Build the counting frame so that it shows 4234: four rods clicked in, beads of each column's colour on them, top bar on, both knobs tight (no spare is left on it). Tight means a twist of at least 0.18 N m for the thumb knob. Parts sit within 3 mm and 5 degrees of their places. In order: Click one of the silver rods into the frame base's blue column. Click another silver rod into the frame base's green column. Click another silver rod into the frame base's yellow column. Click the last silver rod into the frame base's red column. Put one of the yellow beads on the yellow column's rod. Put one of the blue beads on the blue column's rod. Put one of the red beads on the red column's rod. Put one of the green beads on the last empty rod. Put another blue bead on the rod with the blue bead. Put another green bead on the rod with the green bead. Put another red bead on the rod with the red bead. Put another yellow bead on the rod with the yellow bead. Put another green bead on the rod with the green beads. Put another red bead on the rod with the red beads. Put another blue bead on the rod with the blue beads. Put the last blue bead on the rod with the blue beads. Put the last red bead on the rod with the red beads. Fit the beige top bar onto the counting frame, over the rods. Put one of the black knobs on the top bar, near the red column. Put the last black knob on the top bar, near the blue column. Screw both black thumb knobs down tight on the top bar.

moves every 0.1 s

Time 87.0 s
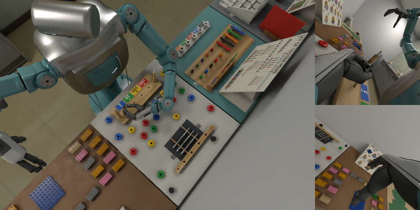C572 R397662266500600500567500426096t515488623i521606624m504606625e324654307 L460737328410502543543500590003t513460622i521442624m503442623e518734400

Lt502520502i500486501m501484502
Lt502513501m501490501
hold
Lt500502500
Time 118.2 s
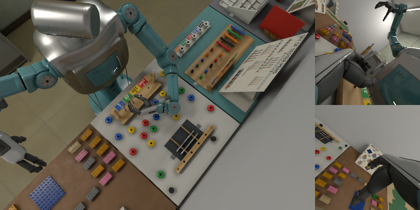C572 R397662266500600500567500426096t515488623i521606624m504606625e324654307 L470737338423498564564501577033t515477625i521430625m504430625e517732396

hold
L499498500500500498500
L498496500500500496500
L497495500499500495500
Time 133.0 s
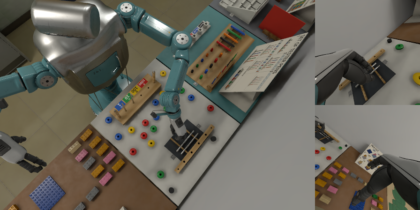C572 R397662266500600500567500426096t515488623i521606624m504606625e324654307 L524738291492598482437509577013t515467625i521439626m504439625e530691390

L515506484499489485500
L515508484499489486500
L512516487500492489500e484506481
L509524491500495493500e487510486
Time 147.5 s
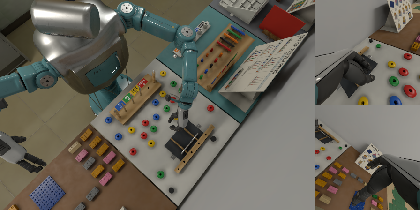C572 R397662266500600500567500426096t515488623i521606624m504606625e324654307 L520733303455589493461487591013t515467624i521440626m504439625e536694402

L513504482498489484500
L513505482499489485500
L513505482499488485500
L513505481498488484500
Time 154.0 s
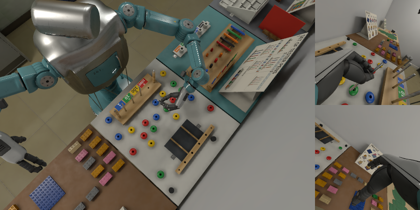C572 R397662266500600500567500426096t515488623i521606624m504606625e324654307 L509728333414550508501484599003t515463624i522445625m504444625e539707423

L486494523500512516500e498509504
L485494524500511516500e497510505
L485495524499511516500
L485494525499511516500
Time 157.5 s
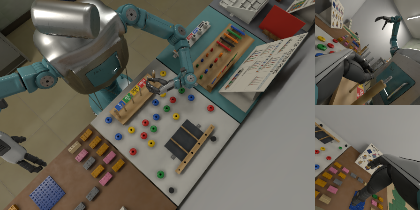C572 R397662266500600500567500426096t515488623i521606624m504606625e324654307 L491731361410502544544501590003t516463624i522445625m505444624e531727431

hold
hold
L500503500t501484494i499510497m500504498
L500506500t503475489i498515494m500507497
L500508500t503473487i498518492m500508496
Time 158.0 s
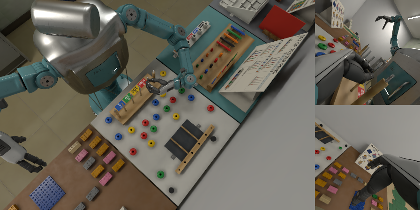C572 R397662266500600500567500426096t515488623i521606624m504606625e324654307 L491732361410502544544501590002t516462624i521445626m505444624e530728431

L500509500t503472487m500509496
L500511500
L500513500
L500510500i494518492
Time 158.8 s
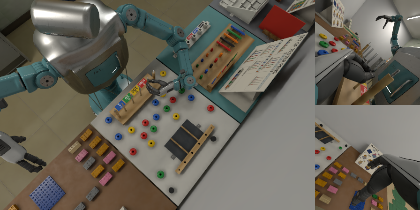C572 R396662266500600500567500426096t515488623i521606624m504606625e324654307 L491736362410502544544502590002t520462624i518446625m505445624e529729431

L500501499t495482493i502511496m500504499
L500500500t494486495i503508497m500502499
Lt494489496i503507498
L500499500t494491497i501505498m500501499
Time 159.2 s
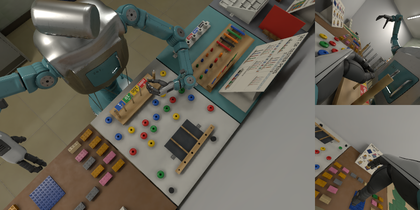C572 R396663266500600500567500426096t515488623i521606624m504606625e324654307 L491736362410502544544501590003t518463624i521445626m504445624e529729431

L499496500t495493498i500504499m500501500
L499495500t496494498m500501500
L499494500t498495498i500503499m500501500
Lm500501500
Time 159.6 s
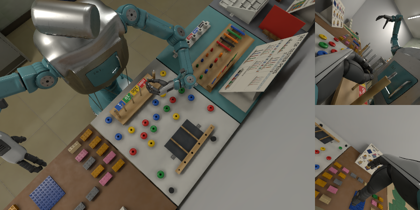C572 R397662266500600500567500426096t515488623i521606624m504606625e324654307 L491734362410502544544501590004t512464624i522445626m504444625e530729431

Lt501496499
Lt503496499
hold
Lt502497499i499502499
L500499500t500499500i500501500m500500499
Lt499500500i500499500m500499500
Lt500501500i500499500m500498500
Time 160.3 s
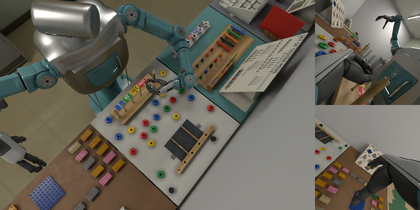C572 R397662266500600500567500426096t515488623i521606624m504606625e324654307 L491733362410502544544501590007t512465624i522444626m504443625e530728431

L501499499t500502500i500498500m500498501
L504497498t500503500i500497500m500497500
L507494497t501506500i500493500m500494500
L511488495t502504500i500493500
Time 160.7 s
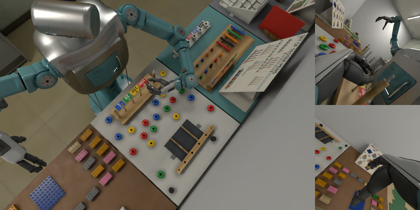C572 R397662266500600500567500426096t515488623i521606624m504606625e324654307 L493731361410502544544501590015t512469624i521439626m504439625e530728430

L515481492
L516474491t502500500e507487489
L516471489e508485488
L514473489i500500499e506487487
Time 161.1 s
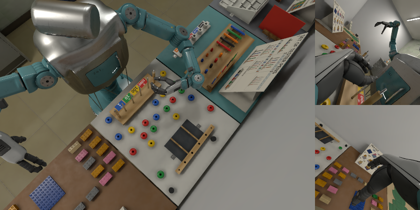C572 R397663266500600500567500426096t515488623i521606624m504606625e324654307 L499721357410502544544501590019t514470624i522436626m504436625e533723426

L513479489t501500500
L510485492
L507491494
L503495497
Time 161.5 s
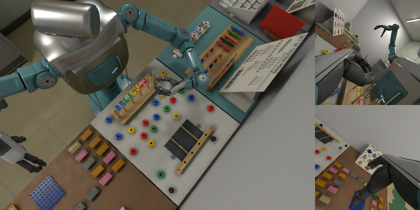C572 R397662266500600500567500426096t515488623i521606624m504606625e324654307 L503715353410502544544501590019t515470624i522436625m504436625e534720421

L501499499
hold
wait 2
Lt500504501i499494502m500503498
Lt500517502i498480503m501515486
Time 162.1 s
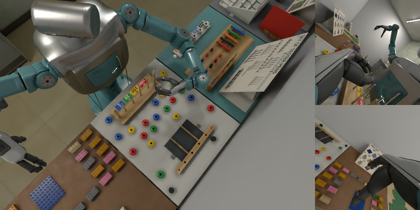C572 R397662266500600500567500426096t515488623i521606624m504606625e324654307 L503715353410502544544501590022t515472625i521432626m504438624e534720421

Lt500531501i496467501m501518469
Lt500535498i495467497m501515458
Lt501527496i496478495m501506465
Lt500515497m501500482
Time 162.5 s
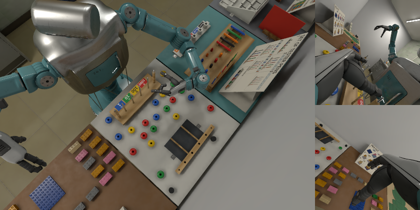C572 R397662266500600500567500426096t515488623i521606624m504606625e324654307 L503715353410502544544501590067t515509624i516397625m506457578e534720421

Lm501500493
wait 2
Lm500500499
Lt500497501i499502500
L501502500498501498500t500492501i499508500
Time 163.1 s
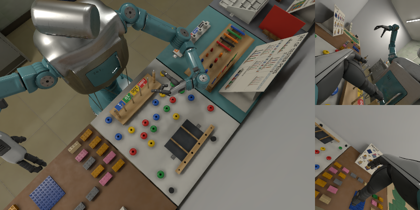C572 R397662266500600500567500426096t515488623i521606624m504606625e324654307 L503715353410502544544501590069t515512623i515400625m506456574e534720421

L503505499497501496500t500489501i499510500
L505508498495502493500t500488500i500507499
L506511498494503490500t500488500i500508499
L507513497492505488500t500487500i500511500
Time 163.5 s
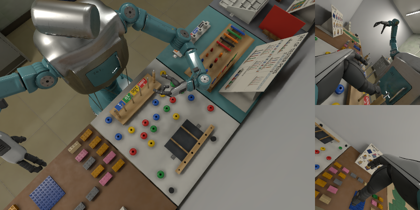C572 R397662266500600500567500426096t515488623i521606624m504606625e324654307 L505718353412514546547502588049t515498624i515411625m506456574e534719418

L509515497491505486500t500486500i500512500
L509516497490505485500t500497500i500502500
L509517498490505484500t500497500i500502500m500500498
L509517497490506484500t500498500i500503500m499500500
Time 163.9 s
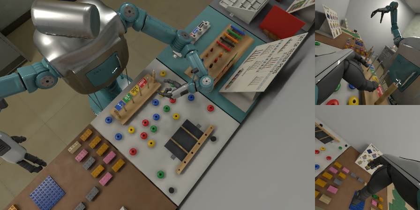C572 R397662266500600500567500426096t515488623i521606624m504606625e324654307 L509726352421538549554504584036t515488624i515419625m506456574e534716413

L509517497490506485500m500500501
L508517498490505485500t500496500m500500501e502492497
L508517498490505484500i500503500m500500499e503492501
L508517498490505484500t500499500i500501500m500499500
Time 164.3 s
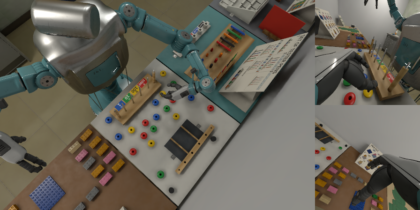C572 R397662266500600500567500426096t515488623i521606624m504606625e324654307 L513733351434558548560503580030t515485624i515423625m506456574e535713411

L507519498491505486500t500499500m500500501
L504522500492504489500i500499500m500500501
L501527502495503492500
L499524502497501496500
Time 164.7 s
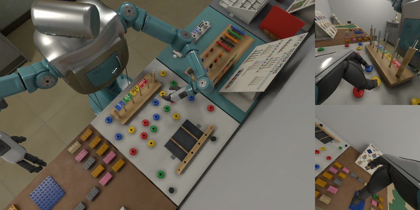C572 R396662266500600500567500426096t515488623i521606624m504606625e324654307 L516745350451576543566501575029t515484624i515423625m506456575e535714413

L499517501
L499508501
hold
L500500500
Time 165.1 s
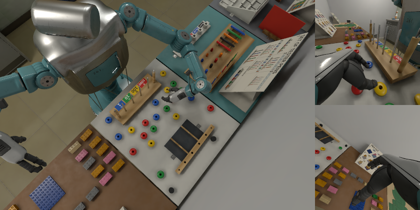C572 R397662266500600500567500426096t515488623i521606624m504606625e324654307 L515749351451577542566501575029t515484624i515423625m506456575e534716414

hold
hold
L501499502500498500500
L503498503500495500500
L505497505500491500500
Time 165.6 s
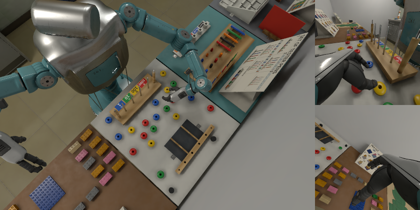C572 R397662266500600500567500426096t515488623i521606624m504606625e324654307 L516749351450577540562501578029t515484624i515423625m506456575e535716415

L506496507500487500500
L507494509500484500500
L509493510500482500500
L509493511501481500500e503493537
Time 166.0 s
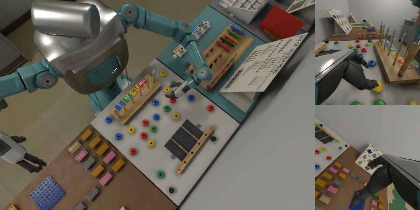C572 R397662266500600500567500426096t515488623i521606624m504606625e324654307 L519746355442577527542500591029t515484624i515423625m506456575e536716428

L509493511501481500500
L509493511500481500500
L509494511500480500500
L509493511500481500500
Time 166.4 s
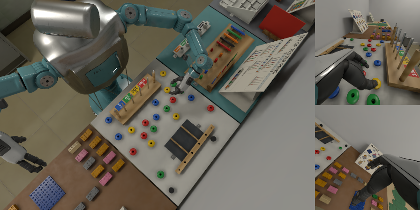C572 R397663266500600500567500426096t515488623i521606624m504606625e324654307 L523743359437577510514499599029t515484624i515423625m506456575e536712443

L508495510500482500500
L505504508500485500500
L501515506500489500500
L499518504500494500500
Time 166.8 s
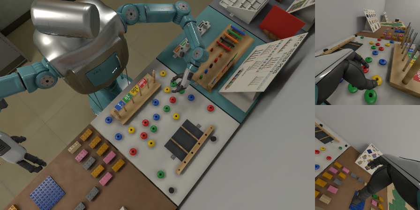C572 R397662266500600500567500426096t515488623i521606624m504606625e324654307 L524746361436577497495499600029t515484624i515423625m506456575e534709454

L498515502
L498509500
hold
hold
hold
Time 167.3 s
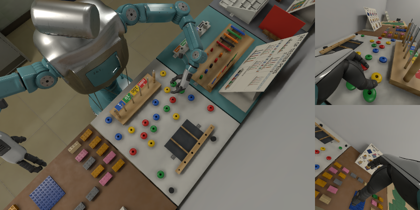C572 R397662266500600500567500426096t515488623i521606624m504606625e324654307 L524749361436577497494499600029t515484624i515423625m506456575e534710455

L497505500499500501500
L493510500
L489516500
L488518499
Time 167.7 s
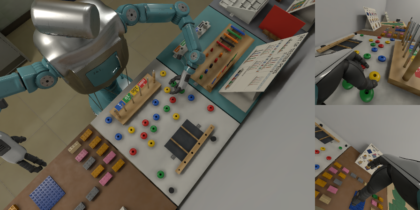C572 R397662266500600500567500426096t515488623i521606624m504606625e324654307 L521753361436576496494500600029t515484624i515423625m506456575e533712456

L490516499
L493511499
L496506500500499500500
hold
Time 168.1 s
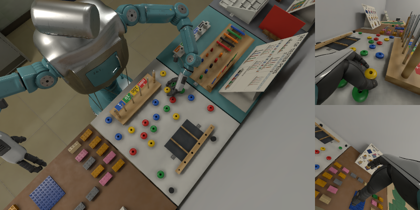C572 R397662266500600500567500426096t515488623i521606624m504606625e324654307 L518758361436576496494500600029t515484624i515423625m506456575e532714456

hold
hold
Lt500495500i500505500
hold
Lt500495500i500505500
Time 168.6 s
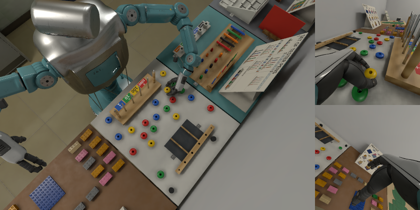C572 R397662266500600500567500426096t515488623i521606624m504606625e324654307 L518758361436576496493500600023t515480624i515427626m506456574e532714456

Lt500496500i500505500
Lt500496500i500506500
Lt500496500i500506500
Lt500497499i500504499m500500499
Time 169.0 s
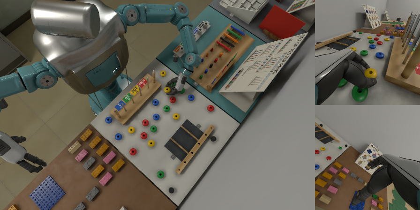C572 R397662266500600500567500426096t515488623i521606624m504606625e324654307 L518758361436576496493500600020t515478625i515430626m506456574e532714456

Lt500493498i501507498m500500497
Lt501489497i502510497
Li501509498m500500497
L500497500i501510498m500500497
L500491500m500500497
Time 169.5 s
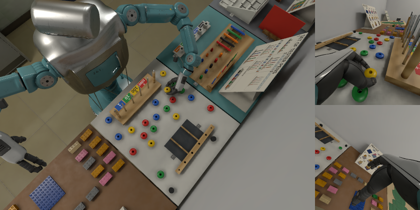C572 R397662266500600500567500426096t515488623i521606624m504606625e324654307 L518757361436576496493500600018t516477624i515431625m506456570e532714456

L499482499500501500500m500500497e504491500
L496473498500503500500
L490467496500507500500m500500497
L482464492500512500500
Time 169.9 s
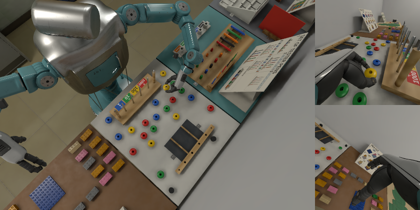C572 R397662266500600500567500426096t515488623i521606624m504606625e324654307 L515746360436577500501500600018t516477624i515431625m506456567e534710455

L474465489500516500500m500500497
L471468487500517500500
L470470487500518500500m500499498
L470471487500518500500
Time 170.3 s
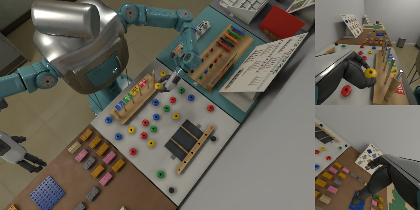C572 R397662266500600500567500426096t515488623i521606624m504606625e324654307 L503732355438577516526500597019t516477624i515431625m506456564e537711443

L470471487500518500500
L470471487500518501500e503493457
L471471487500517501500
L471471488500517500500
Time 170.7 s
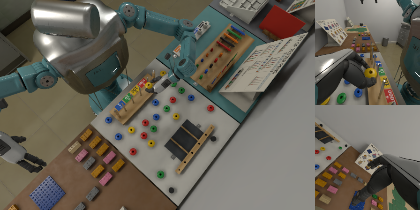C572 R397662266500600500567500426096t515488623i521606624m504606625e324654307 L492721351443577530547500588019t516477624i515431625m506455564e538709425

L472477491500515500500
L474487495500512501500
L480498500500508501500
L487505503500504500500
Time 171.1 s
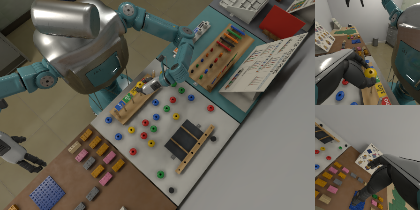C572 R396663266500600500567500426096t515488623i521606624m504606625e324654307 L481715350450577540563500578019t516477624i515431625m506455564e537707412

L493507504
hold
hold
hold
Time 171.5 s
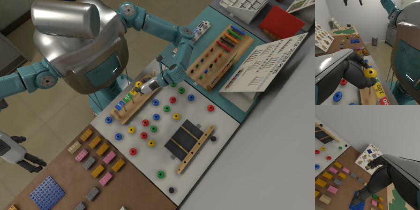C572 R397662266500600500567500426096t515488623i521606624m504606625e324654307 L480717350450577540563500578019t516477624i515431625m506455564e537708413

L500505500
L500511500
L500517500
L500523500
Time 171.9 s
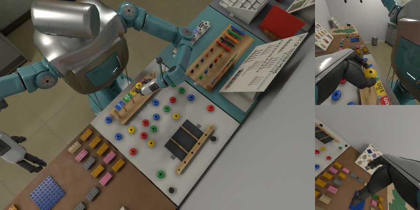C572 R397662266500600500567500426096t515488623i521606624m504606625e324654307 L480722350450577540563500578019t516477624i515431625m506455564e536710413

L500531500
L500536500
L500540500
L500541500e495514507
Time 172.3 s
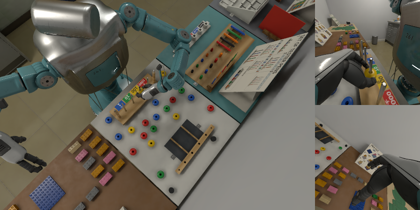C572 R397662266500600500567500426096t515488623i521606624m504606625e324654307 L480738350450576541563500578019t516477624i515431625m506455564e534717416

L500537500
L501532500
L500523500
L500515500
